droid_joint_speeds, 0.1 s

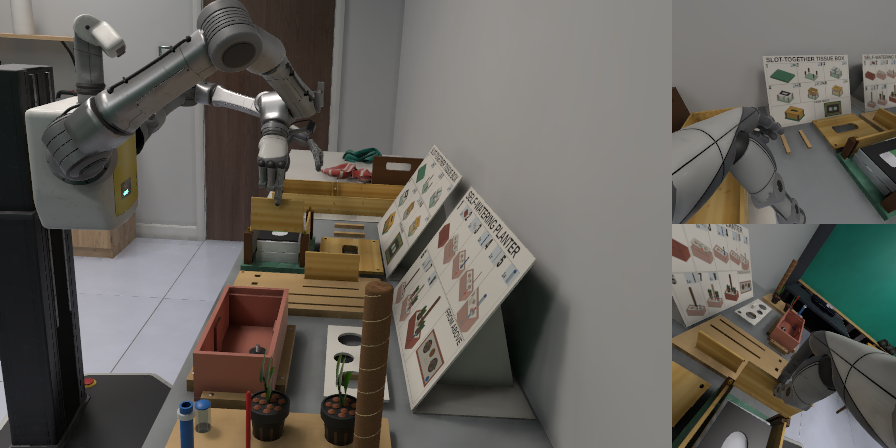R joints 125 39 -115 100 -65 99 -17, 495 -125 183, 0 -7 -100, -11 -99 7, 0, tips 17 43 134, 19 59 135, 7 49 68, -11 47 61. L joints 52 98 -57 109 -55 35 -165, 554 301 176, -6 -58 -81, -99 12 -1, 104, tips 8 13 132, 25 -114 134, 7 -114 134, -11 -116 130. Torso joints 572. Base. Camera 492 -1413 539, 11 95 -30, 99 -9 5

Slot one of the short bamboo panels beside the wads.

[-0.04, -0.02, -0.01, 0.02, -0.02, -0.04, 0.04, 1.00, 0.000, 0.000, 0.000, 0.000, 0.000, 0.000, 0.000, 0.000, 0.000, 0.000, 0.000, 0.000, 0.00, 0.00, 0.00, 0.00, 0.00, 0.00, 0.00, 0.00, 0.000, 0.000, 0.000, 0.000, 0.000, 0.000, 0.000, 0.000, 0.000, 0.000, 0.000, 0.000, 0.000, 0.000, 0.000, 0.00]
